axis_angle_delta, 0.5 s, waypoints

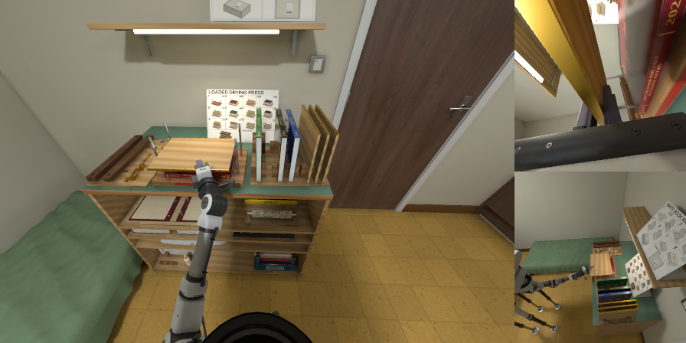R 821 225 129, 91 42 1, 1 0 -100, 10. Base. Head 0 39. Camera 257 0 551, 78 0 -63, 0 -100 0

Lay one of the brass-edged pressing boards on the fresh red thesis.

position: -0.1 -0.1 -5.7; rotation: 0.64 -0.77 -0.01 0.6; gripper: 0.0
base: 0.0 0.0 0.0
